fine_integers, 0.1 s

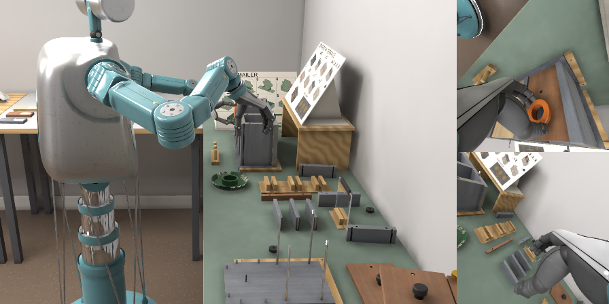R 459 -311 303, 0 -1 -100, 100 0 0, 71, tips 15 4 124, 24 89 125, 7 90 125. L 659 380 150, 95 -30 0, 15 48 87, 47, tips 16 -16 124, 24 -78 125, 6 -77 126. Base. Camera -106 -1635 788, 32 88 -36, 94 -34 2
45900,-31064,30331,22179,22176,-38,7083,1513,371,12432,2370,8942,12542,663,8968,12525,65864,37996,14969,10022,12469,5807,4669,1612,-1593,12405,2356,-7842,12528,601,-7681,12556,0,0,0

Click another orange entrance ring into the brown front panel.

45895,-31060,30335,22179,22177,-37,7049,1521,401,12434,2383,8972,12543,656,8954,12498,66356,37896,15058,10022,12472,5817,3189,1787,-4518,11691,2192,-6288,12244,589,-6254,12115,-15,-13,1
